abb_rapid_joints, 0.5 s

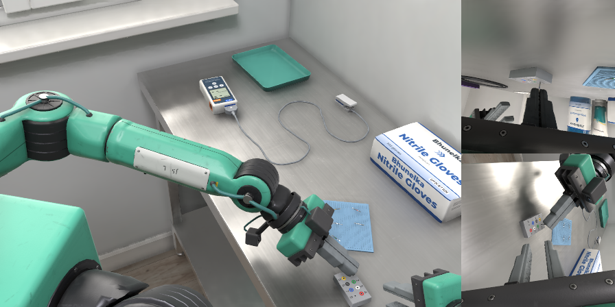R joints -48 39 70 127 -74 79 -129, 306 -515 76, 62 47 -62, 57 28 78, 20. L joints 82 -21 -99 73 -80 26 161, 378 -451 39, -20 -81 -55, 97 -24 -1, 1. Torso joints 524. Camera -127 -374 696, 74 18 -65, 22 -98 -1
T_ROB_R: MoveAbsJ [-48.5,38.7,70.1,127.1,-73.6,79.0,-128.9], vmax, fine, tool0;
T_ROB_R: g_MoveTo 20.4;
T_ROB_L: MoveAbsJ [81.8,-21.2,-99.1,73.1,-79.6,26.2,161.2], vmax, fine, tool0;
T_ROB_L: g_MoveTo 0.6;
Set_torso [523.9];

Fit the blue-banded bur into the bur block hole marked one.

T_ROB_L: MoveAbsJ [81.3,-21.4,-99.4,72.8,-79.6,26.0,160.8], vmax, fine, tool0;
T_ROB_L: g_MoveTo 3.7;
